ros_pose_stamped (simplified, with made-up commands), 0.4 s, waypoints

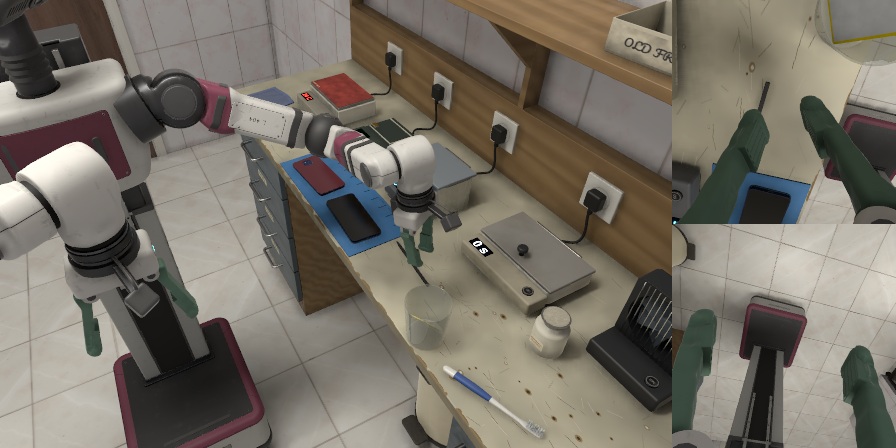R 524 52 326, 0 0 -100, 0 -100 0, 100. L 418 534 119, 10 8 -99, 47 -88 -2, 28. Camera 974 120 808, -68 30 -67, 44 89 -5
right_pose: {position: {x: 0.5239, y: 0.0520, z: 0.3262}, orientation: {x: -1.000, y: 0.000, z: 0.000, w: 0.000}}
right_gripper: {position: 0.1000}
left_pose: {position: {x: 0.4180, y: 0.5341, z: 0.1187}, orientation: {x: -0.969, y: -0.239, z: -0.058, w: 0.026}}
left_gripper: {position: 0.0280}

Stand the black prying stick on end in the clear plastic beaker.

right_pose: {position: {x: 0.5243, y: 0.0510, z: 0.3263}, orientation: {x: -1.000, y: 0.000, z: 0.000, w: 0.000}}
left_pose: {position: {x: 0.3823, y: 0.5629, z: 0.0587}, orientation: {x: -0.975, y: -0.220, z: 0.021, w: -0.007}}
